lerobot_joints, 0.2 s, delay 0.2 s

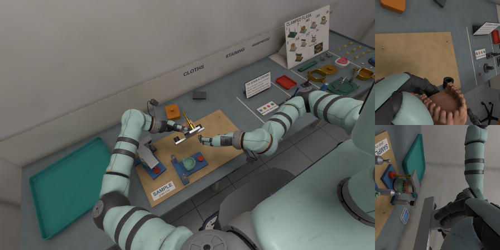R joints 50 37 -79 135 13 -88 51, 362 7 230, 77 -5 -63, 26 93 25, 68, tips 13 -1 104, 20 80 105, 5 80 105. L joints 50 42 -43 82 143 -97 96, 424 73 263, -70 -71 -9, -41 30 86, 49, tips 12 -9 104, 19 -72 105, 5 -70 105. Torso joints 395. Base. Camera 63 234 827, 54 -24 -80, -50 -86 -8
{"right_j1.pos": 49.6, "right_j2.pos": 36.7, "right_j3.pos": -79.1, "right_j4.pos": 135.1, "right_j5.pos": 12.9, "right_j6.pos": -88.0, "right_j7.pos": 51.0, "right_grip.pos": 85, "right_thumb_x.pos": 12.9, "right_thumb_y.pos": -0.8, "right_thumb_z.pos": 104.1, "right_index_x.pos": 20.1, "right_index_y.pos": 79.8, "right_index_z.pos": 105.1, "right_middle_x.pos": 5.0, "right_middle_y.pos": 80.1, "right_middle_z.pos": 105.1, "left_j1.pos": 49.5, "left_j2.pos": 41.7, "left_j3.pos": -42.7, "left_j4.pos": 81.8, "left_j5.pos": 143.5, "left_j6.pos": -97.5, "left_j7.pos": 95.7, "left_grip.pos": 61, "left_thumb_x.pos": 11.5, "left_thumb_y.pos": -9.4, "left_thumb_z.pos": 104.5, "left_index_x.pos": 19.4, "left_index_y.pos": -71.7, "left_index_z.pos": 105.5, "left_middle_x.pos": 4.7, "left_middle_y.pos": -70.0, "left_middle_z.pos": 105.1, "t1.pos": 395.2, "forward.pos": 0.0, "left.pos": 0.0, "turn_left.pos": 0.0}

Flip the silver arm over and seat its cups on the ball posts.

{"right_j1.pos": 56.9, "right_j2.pos": 32.7, "right_j3.pos": -84.0, "right_j4.pos": 132.8, "right_j5.pos": 9.3, "right_j6.pos": -85.4, "right_j7.pos": 41.5, "right_grip.pos": 84, "right_thumb_x.pos": 12.8, "right_thumb_y.pos": -0.9, "right_thumb_z.pos": 104.0, "right_index_x.pos": 20.2, "right_index_y.pos": 80.4, "right_index_z.pos": 105.4, "right_middle_x.pos": 5.1, "right_middle_y.pos": 79.9, "right_middle_z.pos": 105.1, "left_j1.pos": 49.6, "left_j2.pos": 41.8, "left_j3.pos": -42.7, "left_j4.pos": 81.9, "left_j5.pos": 143.6, "left_j6.pos": -97.5, "left_j7.pos": 95.8, "left_grip.pos": 43, "left_thumb_x.pos": 16.7, "left_thumb_y.pos": -47.7, "left_thumb_z.pos": 92.5, "left_index_x.pos": 18.1, "left_index_y.pos": -50.4, "left_index_z.pos": 102.4, "left_middle_x.pos": 4.5, "left_middle_y.pos": -50.7, "left_middle_z.pos": 100.1, "t1.pos": 395.4, "forward.pos": 0.2, "left.pos": 0.1, "turn_left.pos": 0.0}
